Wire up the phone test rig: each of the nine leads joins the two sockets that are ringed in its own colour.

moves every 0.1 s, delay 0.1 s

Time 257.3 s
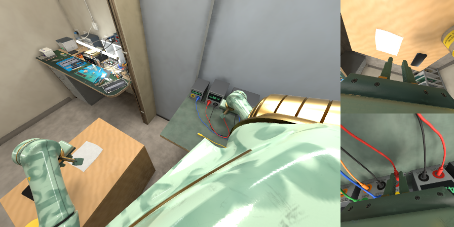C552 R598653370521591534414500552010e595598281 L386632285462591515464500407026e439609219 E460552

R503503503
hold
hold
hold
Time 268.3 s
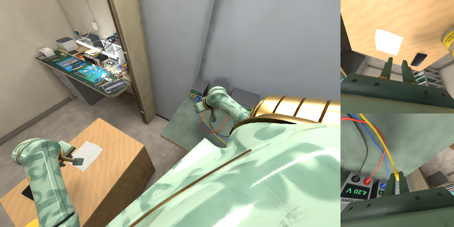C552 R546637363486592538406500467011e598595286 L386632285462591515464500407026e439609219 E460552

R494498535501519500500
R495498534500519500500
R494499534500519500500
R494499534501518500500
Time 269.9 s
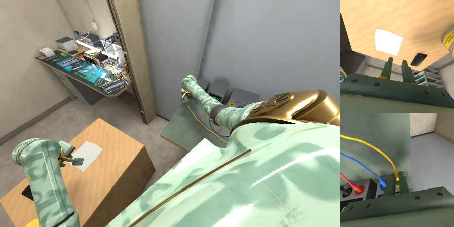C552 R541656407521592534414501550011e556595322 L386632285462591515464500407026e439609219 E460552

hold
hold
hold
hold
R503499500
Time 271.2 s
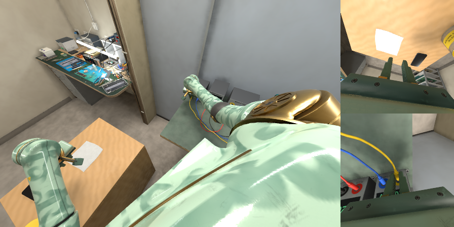C552 R544656410520592535414500550011e557593324 L386632285462591515464500407026e439609219 E460552

R503500503
R505500506
R506500508
R507500509
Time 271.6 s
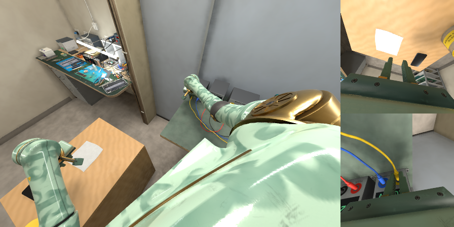C552 R545656411520592535413500550011e557592325 L386632285462591515464500407026e439609219 E460552

R506501508
R506500507
hold
hold
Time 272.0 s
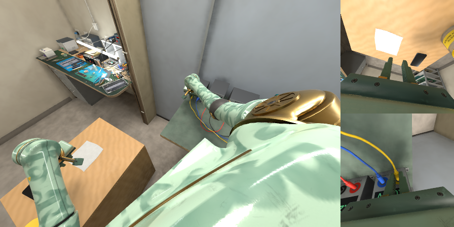C552 R545656413519592534414500550011e556591327 L386632285462591515464500407026e439609219 E460552

R502500502
R500499498
hold
R500499498
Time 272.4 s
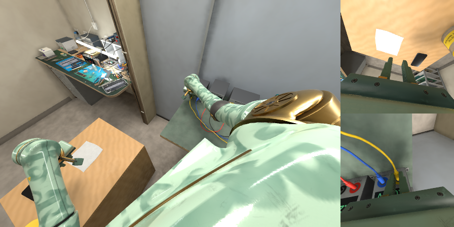C552 R545656411520592535414499550011e556592325 L386632285462591515464500407026e439609218 E460552

hold
hold
R500499498500501499514
hold
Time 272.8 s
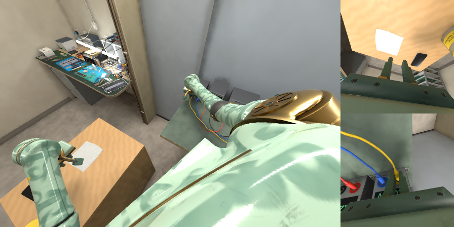C552 R545656411520591535414500550013e556592325 L386632285462591515464500407026e439609218 E460552

R499499498500500500500
hold
R500499499
R499491496
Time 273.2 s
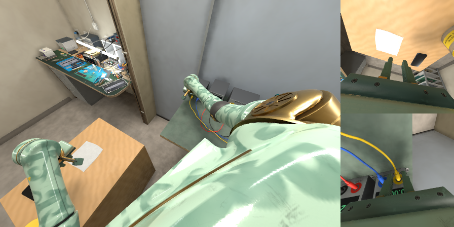C552 R545656411520591535414500551025e556592325 L386632285462591515464500407026e439609219 E460552

R496482492
R491473487
R489468480e507510488
R492467470499503500500
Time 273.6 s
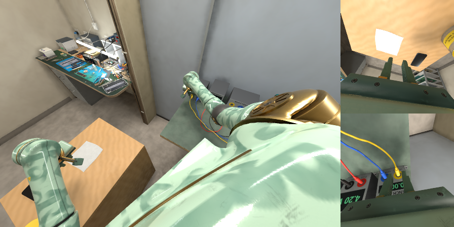C552 R542647407520591535414500551025e558595322 L386632285462591515464500407026e439609219 E460552

R499472462499506500500
R514482457500512500500
R528491457500516500500
R536498458499519500500
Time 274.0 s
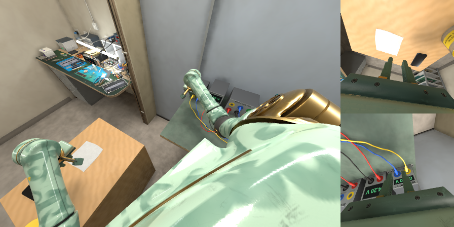C552 R545637392524591533421499561025e561602312 L386632285462591515464500407026e439609219 E460552

R538500458499520499500
R539501458499520499500e502514466
R539501458499520500500e501512467
R539501458499520500500e499511467
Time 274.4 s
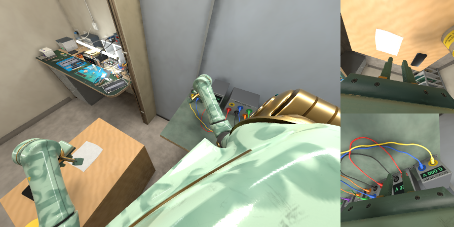C552 R561637374532591525440499580025e562609297 L386632285462591515464500407026e439609219 E460552

R539501458499520500500e496510468
R538501458500520500500e495508469
R538501458500520499497e495506471
R538501458499520499497e495504474
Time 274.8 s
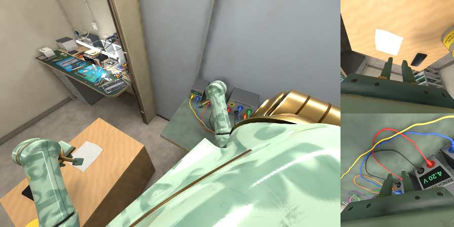C552 R577637357537592515465499594025e561613284 L386632285462591515464500407026e439609219 E460552

R538501458499519500500e496503476
R538501458499519500500e497502478
R538501458499520500500e497502480
R538501458500520500500e498501482
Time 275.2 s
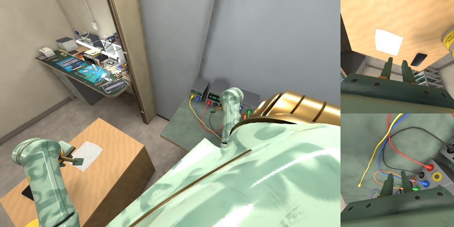C552 R593637339540591504491500600022e560614273 L386632285462591515464500407026e439609219 E460552

R538501458500520500500e499500483
R537501459499519500500e500499486
R537501458499519500500e502499488
R537501458500520500500e504499489
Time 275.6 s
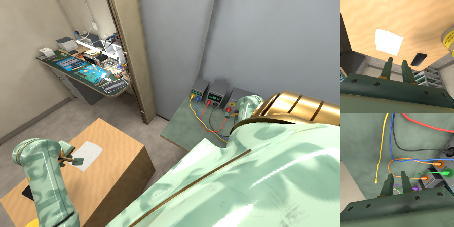C552 R608637322540592492519500598022e560614266 L386632285462591515464500407026e439609219 E460552

R536501459500519500500e506498491
R530500466500516500500e506498494
R524500473499513500500e506498497
R513500485499507500500e504499499
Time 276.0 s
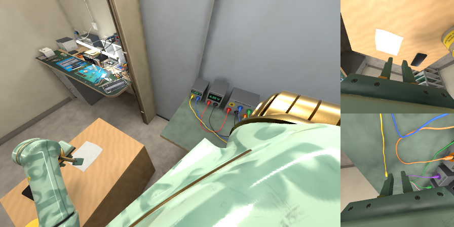C552 R622637306536592483543500590022e562614262 L386632285462591515464500407026e439609219 E460552

hold
R501500499
hold
R500499500 B500500499
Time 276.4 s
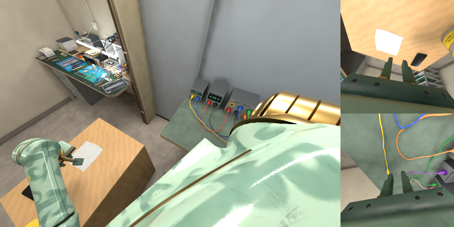C552 R624637303536591481547500588022e563613262 L386632285462591515464500407026e439609219 E460552

B500500489
B501500471
B502501454
B502501446
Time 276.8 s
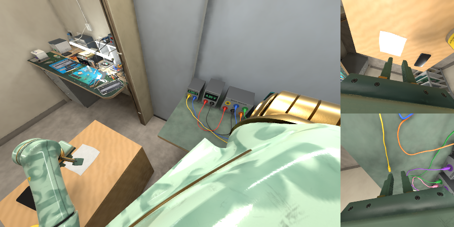C552 R624637304536591481547500588022e563613263 L386632285462591515464500407026e439609217 E460552

B502501449
B501500461
R500500500 B500500481
hold
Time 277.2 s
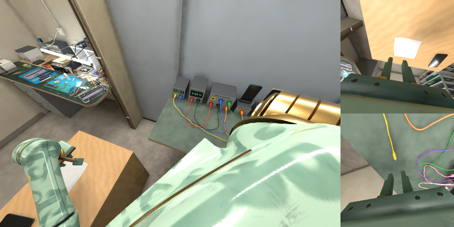C552 R624637303536591481547500588022e563613262 L386632285462591515464500407026e439609218 E460552

hold
hold
hold
hold
R500509499
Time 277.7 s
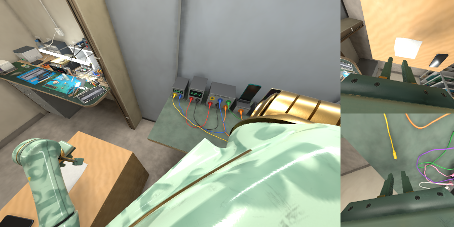C552 R624637303536591481547500588022e563613262 L386632285462591515464500407026e439609219 E460552

R500520499
R499530500
R500535500e510494481
R500534499500501500500e510494483
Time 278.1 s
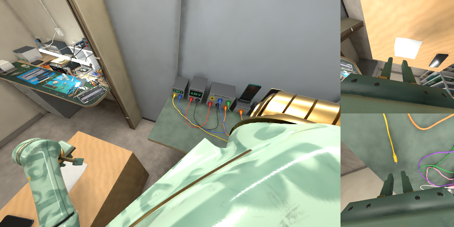C552 R624644303536591481547501588022e565612257 L386632285462591515464500407026e439609219 E460552

R499529499
R499519500
R499509500
hold
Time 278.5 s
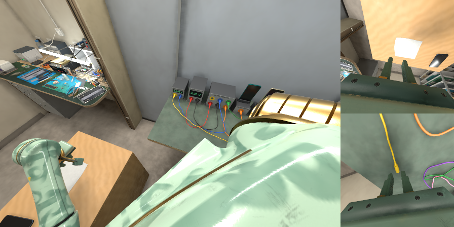C552 R624657303536591480548501588022e568611253 L386632285462591515464500407026e439609219 E460552

R500500500
hold
hold
hold
R502508499
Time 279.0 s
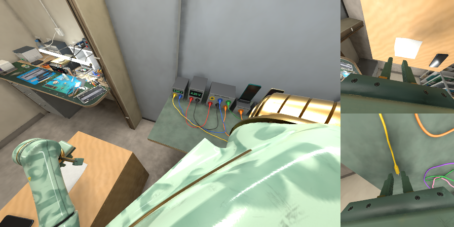C552 R624657303536591480547500588022e568611253 L386632285462591515464500407026e439609219 E460552

R503517498500501500500
R503518498
R501513500
R500506500
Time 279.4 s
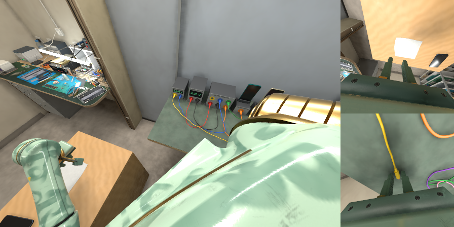C552 R625663303535591480548501588022e569610252 L386632285462591515464500407026e439609219 E460552

hold
R500501500501500500495
hold
hold
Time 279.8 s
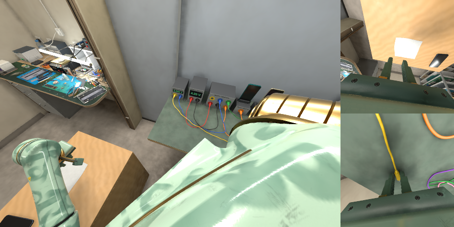C552 R625664303536591480548500588017e570610252 L386632285462591515464500407026e439609219 E460552

hold
R500501501500500500483
hold
R501501500
hold
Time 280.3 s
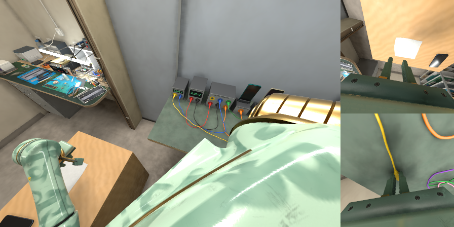C552 R625664303536591480548500588010e569610252 L386632285462591515464500407026e439609219 E460552

R501495500500499500500
R501483500500496500500e502499496
R500469501500493500500e502498494
R500458501500490500500
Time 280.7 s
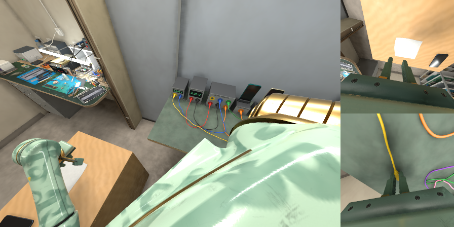C552 R625659303536591482545500589010e569610251 L386632285462591515464500407026e439609219 E460552

R497454505500488500500
R493457512500485500500
R487467520499482500500e501502508
R483478526499481499500e504501509
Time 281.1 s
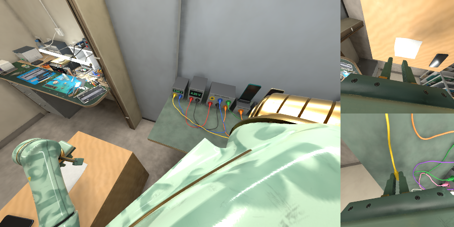C552 R623642307539591489527500596010e569610251 L386632285462591515464500407026e439609219 E460552

R479488531500481499500e504501510
R476495534500482500500e504501511
R474498536500481501500e506501512
R475499536501481500500e507500512
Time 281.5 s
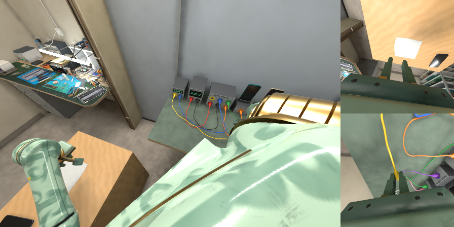C552 R614637320541591499500501600010e570611255 L386632285462591515464500407026e439609219 E460552

R475500535501481500500e508500513
R474499535500481500500e509499516
R475499535500481500500e509498518
R475499535500482501500e509498519
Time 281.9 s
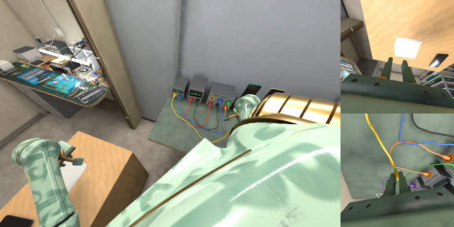C552 R603637335540591511472501596010e574610261 L386632285462591515464500407026e439609219 E460552

R474499536501481501500
R474500535501481500500
R473499535501481500500
R473499536500481500500e510495525
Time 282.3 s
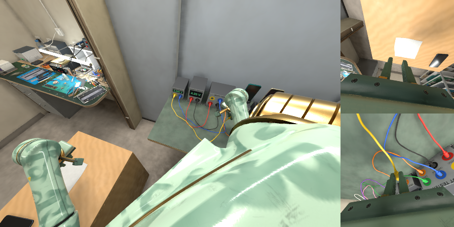C552 R592637350535591521447500585010e577610270 L386632285462591515464500407026e439609219 E460552

R474499535500481500500e511493526
R474499535500481500500e509493526
R474499535501481501500e507492527
R474499535501481501500e506491527
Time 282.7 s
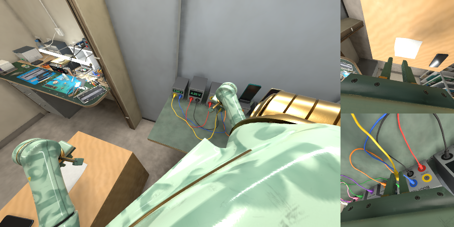C552 R581637366528591529426501567010e581607281 L386632285462591515464500407026e439609219 E460552

R476502533500481500500e506490526
R479506533500481500500
R486511529501483501500
R496517523501485501500
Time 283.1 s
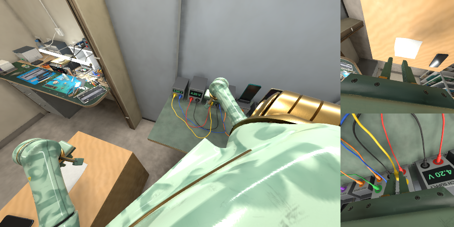C552 R572640380519591536411501545010e583603292 L386632285462591515464500407026e439609219 E460552

R502516516501490501500
R504508510
R502501505
R501499502500500500500
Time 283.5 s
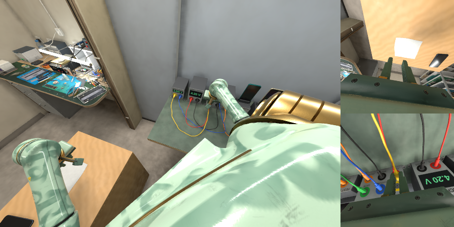C552 R572645386514591538406500534010e585600297 L386632285462591515464500407026e439609218 E460552

hold
hold
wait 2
R502499500
R504498500
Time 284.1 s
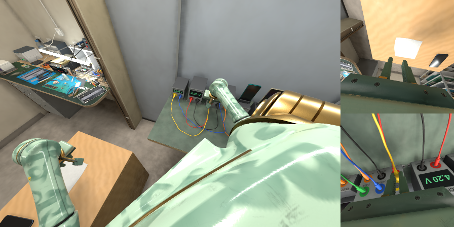C552 R572645386514591538406500534010e585600297 L386632285462591515464500407026e439609219 E460552

R506497501
R507497502
R506498503
R504498503
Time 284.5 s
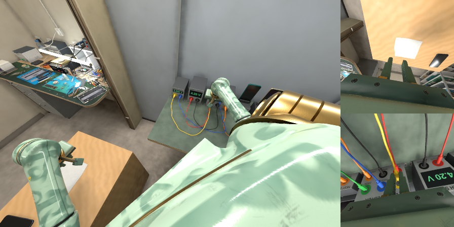C552 R575644387514591538406500534010e586600297 L386632285462591515464500407026e439609219 E460552

R503498504
R502499505
R502500505
R502500504
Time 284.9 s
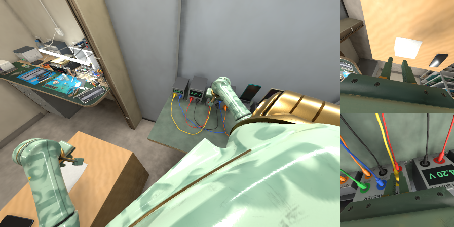C552 R576644389514591538406500534010e586599299 L386632285462591515464500407026e439609219 E460552

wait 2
R501499501
hold
R501499502
R502500505
R504500508
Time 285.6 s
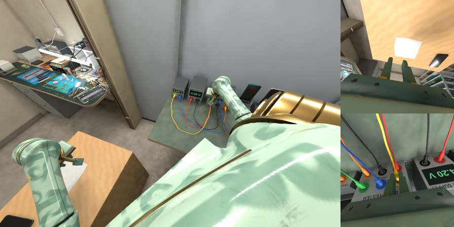C552 R576644390513592538406500534010e586598300 L386632285462591515464500407026e439609219 E460552

R504500509
R505500510
R505500510
hold
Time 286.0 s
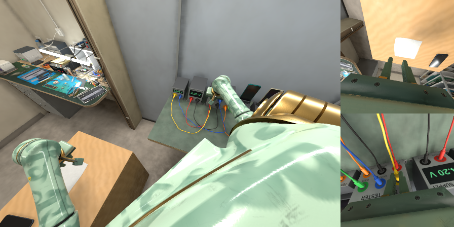C552 R577644392513592537406500534010e586598303 L386632285462591515464500407026e439609219 E460552

hold
R503500506
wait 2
R501500501
R500499498
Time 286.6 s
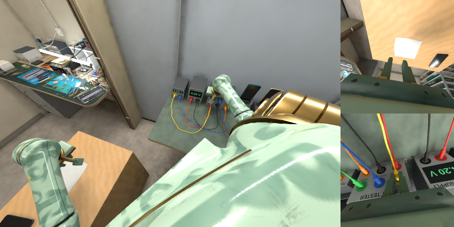C552 R577644393513592537406500534010e586597303 L386632285462591515464500407026e439609219 E460552

R500499497
hold
hold
R500499497500500500515
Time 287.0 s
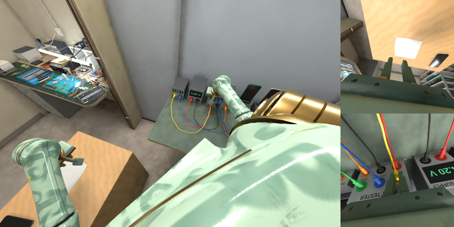C552 R577644392514591538406500534010e586598301 L386632285462591515464500407026e439609218 E460552

hold
hold
hold
R499496498
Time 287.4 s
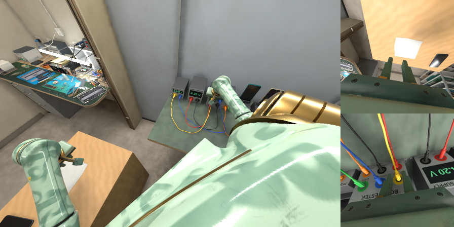C552 R577643391514591539406500534025e586598301 L386632285462591515464500407026e439609219 E460552

R497487495
R495479487
R491475476
R484479468499498500500
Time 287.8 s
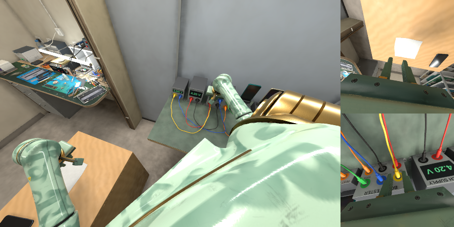C552 R576639389514591539406500534025e587598299 L386632285462591515464500407026e439609218 E460552

R473486462499494500500
R463494460500489500500
R456498463500485500500
R452500466499483500516 L500500500500500500517
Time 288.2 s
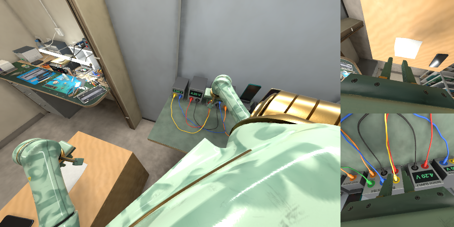C552 R565632374511591540404500526025e587602290 L386632285462591515464500407026e439609219 E460552

R450501468499482500500 L500500500
R450502468499481500517 L500499500500500500521
R450501468500481500500
R454501470500483500517e495504497 L500499500500500500517
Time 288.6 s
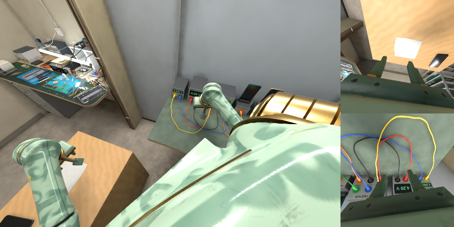C552 R545632361501591541400500501059e585604284 L386632285462591515464500407058e439609219 E460552

R462501476499486500500 L500500500
R474501484499490500500
R487500492500495501500
hold
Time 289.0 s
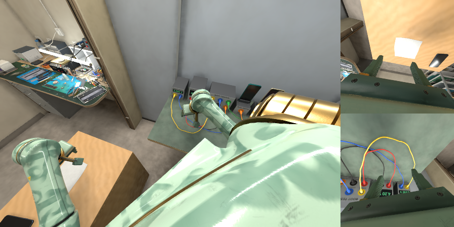C552 R530632351493591540402501482076e583606283 L386632285462591515464500407075e439609219 E460552

hold
hold
hold
hold
